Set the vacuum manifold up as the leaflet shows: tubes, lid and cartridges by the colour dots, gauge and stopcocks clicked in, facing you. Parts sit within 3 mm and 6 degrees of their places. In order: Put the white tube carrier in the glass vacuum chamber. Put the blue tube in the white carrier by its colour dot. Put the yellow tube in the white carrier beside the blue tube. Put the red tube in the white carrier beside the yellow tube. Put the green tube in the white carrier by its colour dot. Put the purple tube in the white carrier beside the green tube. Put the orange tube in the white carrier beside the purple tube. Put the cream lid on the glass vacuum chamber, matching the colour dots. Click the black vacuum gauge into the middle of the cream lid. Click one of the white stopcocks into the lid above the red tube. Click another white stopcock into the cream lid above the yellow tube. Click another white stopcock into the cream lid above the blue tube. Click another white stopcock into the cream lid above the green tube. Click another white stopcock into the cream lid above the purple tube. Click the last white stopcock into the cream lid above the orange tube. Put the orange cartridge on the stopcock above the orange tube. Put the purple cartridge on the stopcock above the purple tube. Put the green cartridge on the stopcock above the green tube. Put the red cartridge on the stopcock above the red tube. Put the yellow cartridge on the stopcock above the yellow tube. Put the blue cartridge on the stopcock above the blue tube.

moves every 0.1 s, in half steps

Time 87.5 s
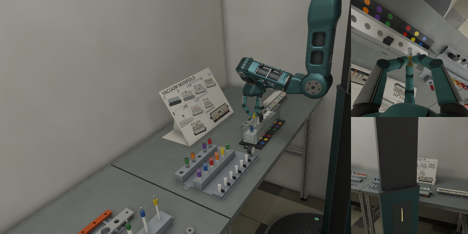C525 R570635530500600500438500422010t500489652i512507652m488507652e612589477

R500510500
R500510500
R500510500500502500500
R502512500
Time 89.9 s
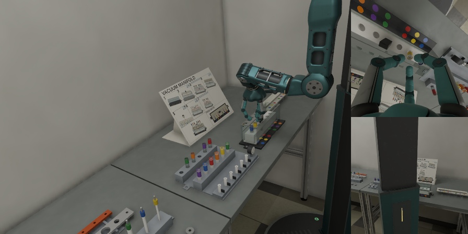C525 R570640530500600500437500422025t500479652i518510653m482511653e612589477

R481450493500494500500
R453460481500486500500
R425476471500480500500
R408494463498476498500
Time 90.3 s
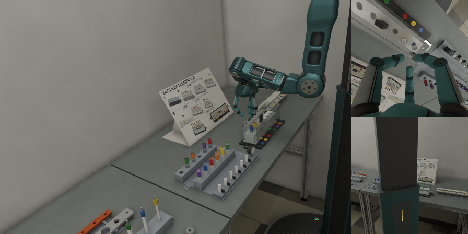C525 R559632526500600501446501416027t500478652i519511653m481511653e608589480

R397504461498474500500
R395510459498472500500
R399512459500472500500
R401516458500472502500
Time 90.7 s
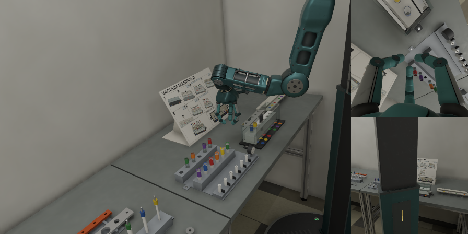C525 R537634517501600501464501407027t500478652i519511653m481511653e594587483

R399520459498472502500
R403524462498474500500
R412532465498476502500
R442542476498484502500
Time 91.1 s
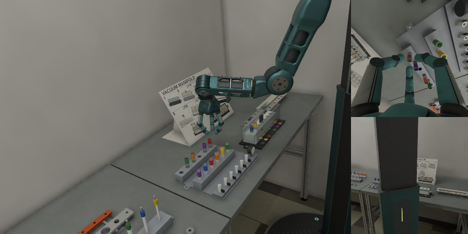C525 R517640509501600500482500402027t500478652i519511653m481511653e580583483

R472548488500492502500
R491540495
R498526498
R500514502
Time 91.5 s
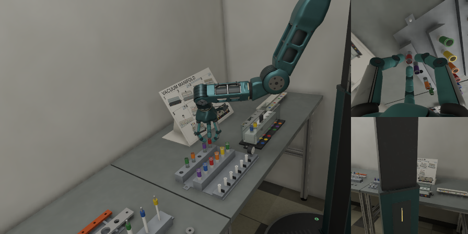C525 R515648509500600500484500401027t500478652i519511653m481511653e577581482

R500508502
R500504500
hold
hold
hold
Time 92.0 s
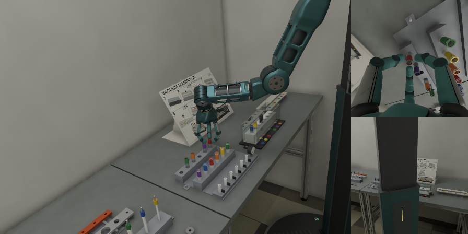C525 R515648509500600500484500401027t500478652i519511653m481511653e577581483

R502500502
R504500501t500503500i497498500m503499500
Rt500508500i492496500m507496500
Rt500502499i498499499m502499499
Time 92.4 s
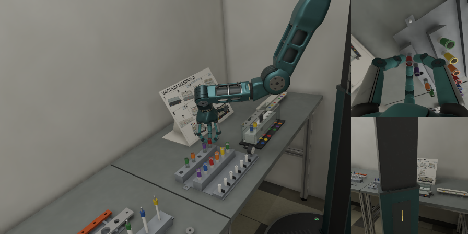C525 R515649509500600500484500401022t500481652i517510653m483510653e577582483

Rt500506497i492495496m508495496
Rt500504500i496498500m503498500
Rt500502501i498499501
Rt500499500i499499499m501499499
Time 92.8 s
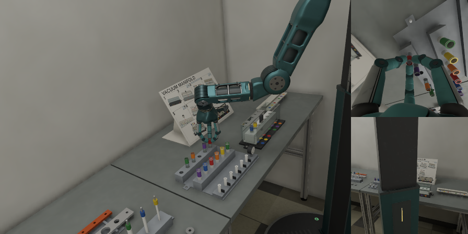C525 R515648509500600500484500401014t500485652i513507653m487508652e577582483

Rt500504496i492495494m508495494
Rt500510494i487492491m513492491
hold
R500498500
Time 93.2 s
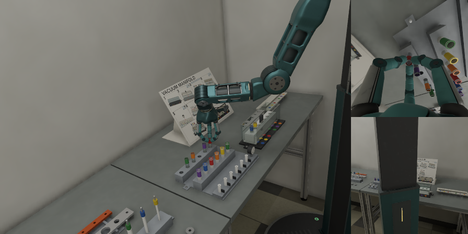C525 R515648509500600500484500401011t500484651i511506650m489506650e577582483

R500488500
R500474500m511493494
R500452500i489493494m511493494
R502432500
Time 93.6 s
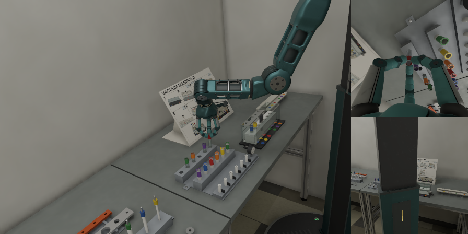C525 R515641509500600500484500401011t500484651i511506650m489506650e578582482

R509426505500502500500
R522432511500506500500
R550446525500512500500
R578460537500518498500
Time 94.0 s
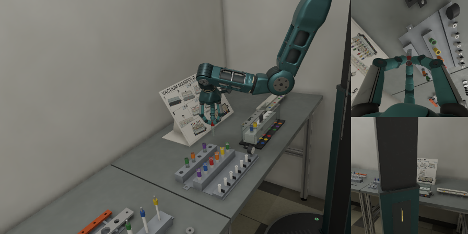C525 R523628512499600500478500402011t500484651i511506650m489506650e581583483

R594470545500522498500
R598474548500524498500
R600478548500524498500i490493493m510493493
R598480548500524500500t500510495i490493493m510493493
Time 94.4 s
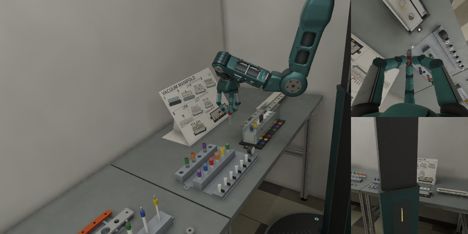C525 R544622522500600500462499408010t500484651i511506650m489506650e594587484

R598482548500524500500i490493494m510492494
R600484548500522498500i490493494m510492494
R600490548502524498500i491493494m510492494
R596498546502526498500i491493494m510492494
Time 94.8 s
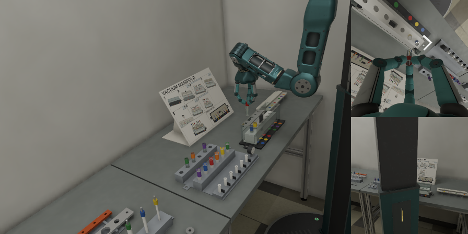C525 R565619532499600500446499416011t500484651i511506650m489506650e604588482

R583514540500522498500i491493494m510492494
R561530531500516498500i491493494m510492494
R533552517502510498500i491492494m510492494
R511564506i491492494m510492494
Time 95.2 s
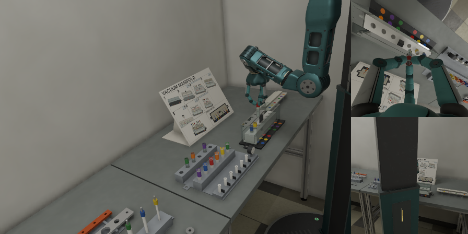C525 R576627537500600499437499422011t500484651i511506650m489506650e609589479

R502554500i491492494m510492494
R500532500i491492494m510492494
R498516500i491492494m510491493
Ri491492494m510491493
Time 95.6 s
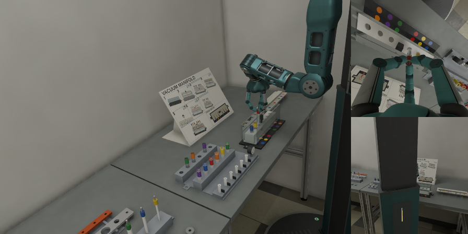C525 R576633537500600500437500422011t500484651i511506650m489506650e611589478

R500502500i491492494m509491494
Ri491492494m509491494
Ri491492494m509491494
Ri491492494m509491494
Ri491492494m509491494
Ri491492494m509491494
Ri491492495m509491494
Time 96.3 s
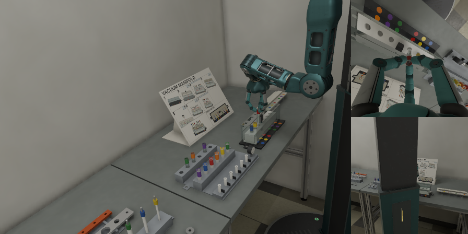C525 R576634537500600500437500422011t500484651i511506650m489506650e611589477

Ri492492495m509491494
Ri492491494m509491494
R498504500502500498500i491491494m509491494
R498510500503500495500i491491494m509491494
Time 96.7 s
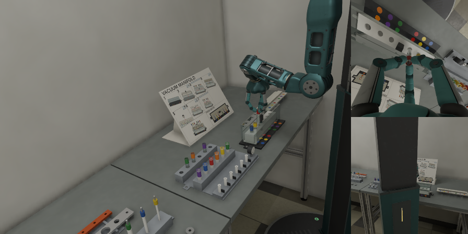C525 R576634537501600500437501422011t500485651i511506650m489506650e611589477

R498512498i491491494m509490494
R498510498i492491494m509490494
R500510500t500511495i492491494m508490494
R500510500i492491494m508490494
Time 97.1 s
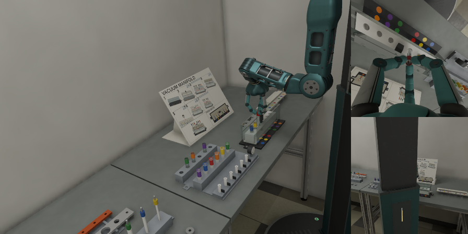C525 R576637537502600501437502422011t500485651i511506650m489506650e611589477

R500510500i492491494m508490494
R500510500i492491494m509490494
R500510500i492491494m509490493
R500510500i492491494m508490494
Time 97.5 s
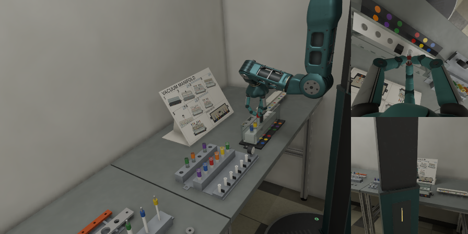C525 R576639537502600501437502422011t500485651i511506650m489506650e611589477

R500510500i492491494m508490494
R500510498t500511494i492491494m508490494
R500510498i492491494m508490494
R500510500t500509495i493492495m507492495
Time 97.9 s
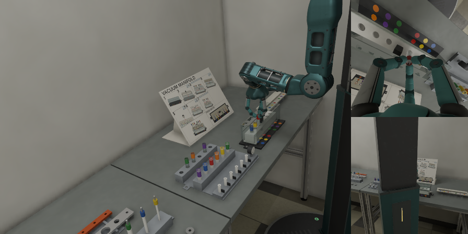C525 R576641537502600501437502422011t500485651i511506650m489506650e612589477

R500510500t500504498i497497498m503496498
R500510500t500499500i501500500m499500500
Rt500499500
Rt500498500i501501500m499501500
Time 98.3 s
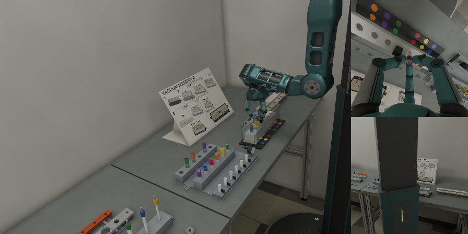C525 R576643537502600501437502422014t500483651i513507651m487507651e612589477

hold
hold
R500502500
hold
R500500500
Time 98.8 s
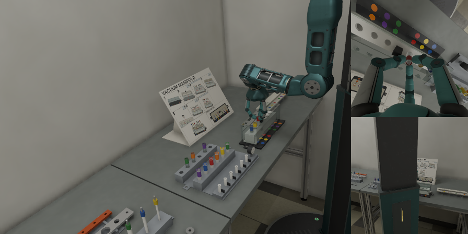C525 R576643537502600501437502422016t500482651i513508651m487508651e612589477

hold
hold
Rt500499500i501501500m499501500
hold
Ri503502500m497502500
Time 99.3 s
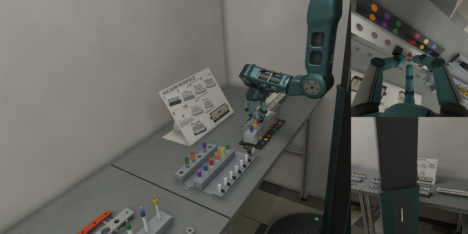C525 R576643537502600501437502422017t500481651i514508651m486508651e612589477

Rt500498501i504502501m496502501
Rt500498501i504502501
Rt500498501m497502501
Rt500498501i502501501m498501501
R500496500
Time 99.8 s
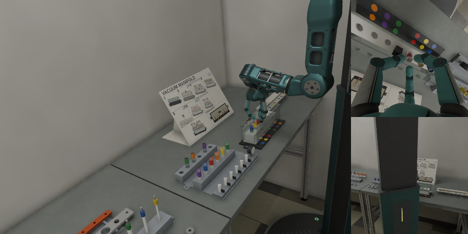C525 R576643537502600501437502422024t500480652i518510652m483510652e612589477

R500488500
R500476500
R496460499502498500500
R489452492500494500500
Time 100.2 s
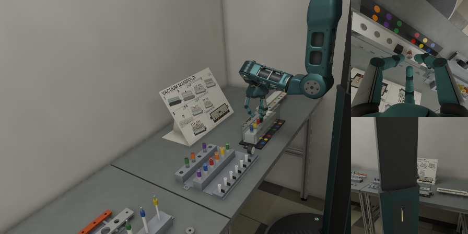C525 R576638537502600502438503422026t500478652i519511652m482511652e612589477

R468460476500484500500
R450474463500474500500
R439486457500468500500
R434492453498466500500
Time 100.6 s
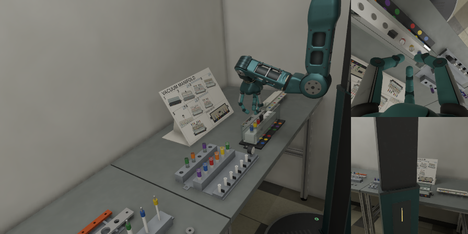C525 R566631530502600503452503412026t500478652i519511652m482511652e611589478

R432498452498464500500
R432500452498464500500
R432502452498464502500
R432502452498466502500
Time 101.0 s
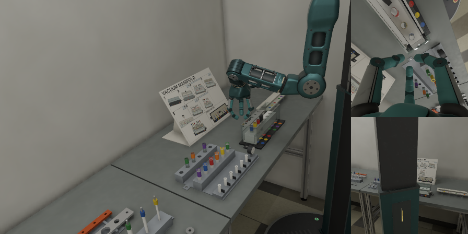C525 R551631520501600503477503403026t500478652i519511652m482511652e607589479

R432504452498466500500
R432504452498464500500
R432504452498464500500
R432506452498464502500
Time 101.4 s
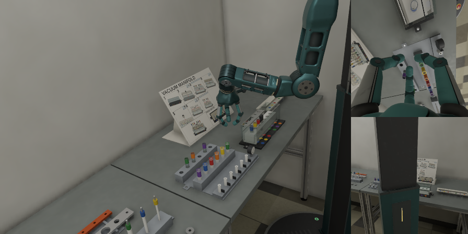C525 R537632510501600502502502400026t500478652i519511652m482511652e600588480

R432506452498464502500
R434506451498466500500
R434506451498466500500
R432506452498464502500
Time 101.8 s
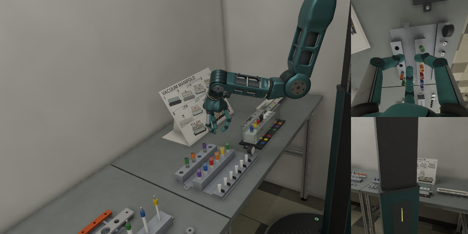C525 R524633501501600502525501403026t500478652i519511652m482511652e592587479

R432508452498464502500
R432508452498466500500
R432508452498466500500
R432510450498464502500
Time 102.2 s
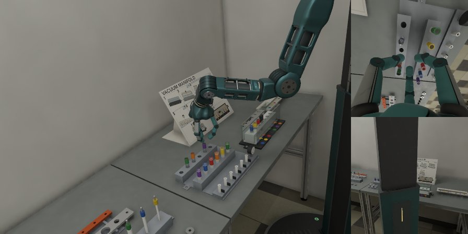C525 R507635489501600501552500415026t500478652i519511652m482511652e582584477

R432512452500464502500
R434516453500466500500
R439520457498468500500
R448528463498472502500
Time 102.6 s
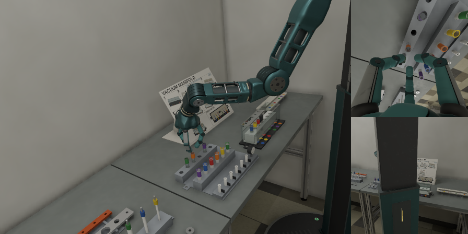C525 R493639479501600501572500431026t500478652i519511652m482511652e571579474

R468540476498482502500
R486544490
R498534498
R500522502
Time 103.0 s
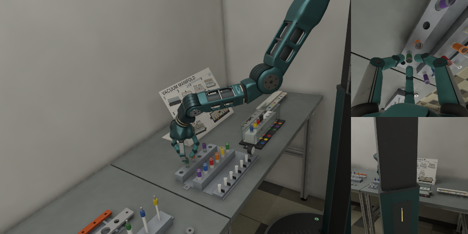C525 R488647476500600500577500437026t500478652i519511652m482511652e566576473

R500514500
hold
R500502500
hold
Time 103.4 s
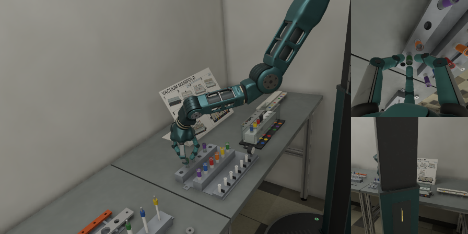C525 R488649476500600500577500437026t500478652i519511652m482511652e566576473

hold
Rt500501500i499500500m501500500
Rt500507500i494497500m505497500
Ri495497500
Rt500504498i494497497m506497497
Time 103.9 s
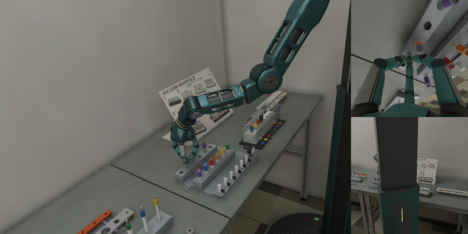C525 R488649476500600500577500437018t500483653i515509653m485509652e566576473

Rt500502500i498499500m502499500
Rt500504500i497498500m503498500
Rt500503499i496498499m504498499
Rt500507496i490494494m510494494
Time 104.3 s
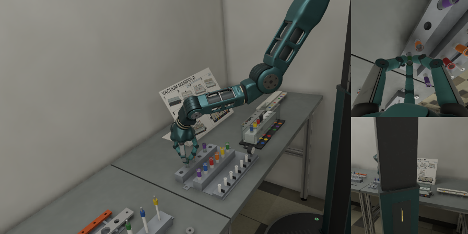C525 R488649476500600500577500437013t500486652i513508652m487508652e566576473

Rt500511493i485491490m515491490
R500492500t500511494i486492491m514492491
R500480500t500510495
R500460500
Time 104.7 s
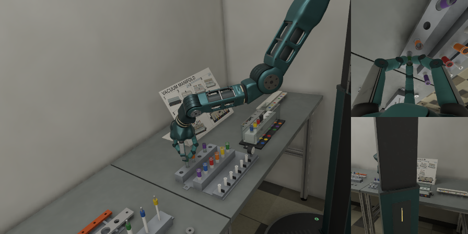C525 R488646476500600500577500437010t500487651i512507651m488507651e567576473

R502438500
R505424503
R509422507500504500500
R530432524500514498500
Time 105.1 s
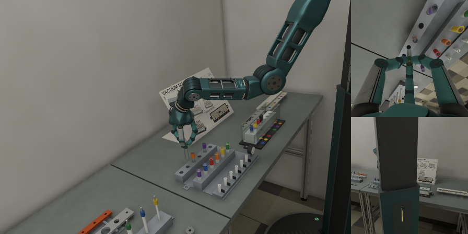C525 R490630477499600500576501435010t500487651i512507651m488507651e569578473

R553450543502526498500
R571466556502532498500
R578476561500536498500
R580484563500538500500
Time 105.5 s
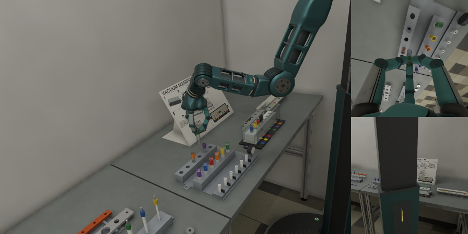C525 R505623489500600500558500419010t500487651i512507651m488507651e578582476

R580488563500538500500
R578490563500536498500
R578490563502538498500
R578492563502538498500
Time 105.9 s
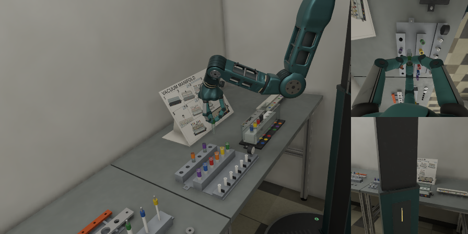C525 R522620501499600500534501406010t500487651i512507651m488507651e589586479

R578492563500538498500
R578494563500536498500
R578494563502536498500
R578494563502538498500
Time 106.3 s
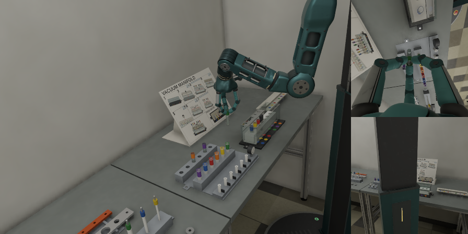C525 R539619515500600500507500400010t500487651i512507651m488507651e598588481

R578494561502538500500
R578494561502536500500
R580496561500536498500
R580498561500536498500
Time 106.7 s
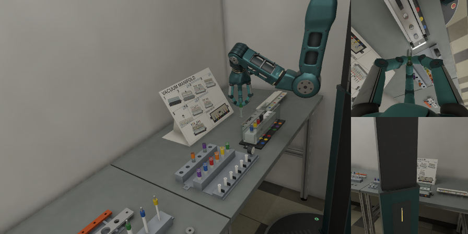C525 R557618527499600499480499402010t500487651i512507651m488507651e605588481

R578498563502536498500
R578498563502536498500
R578500563502538500500
R576504561502536500500
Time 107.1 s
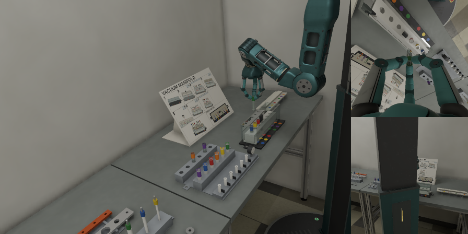C525 R574618540499600500454499411010t500487651i512507651m488507651e607588481

R576508559502536498500
R564520551502530498500
R546534540502522498500
R526550522502512498500
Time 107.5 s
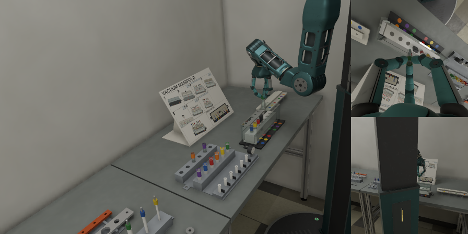C525 R586623550500600500438500422010t500487651i512507651m488507651e607588483

R509562509
R502554502
R500536500
R500518500
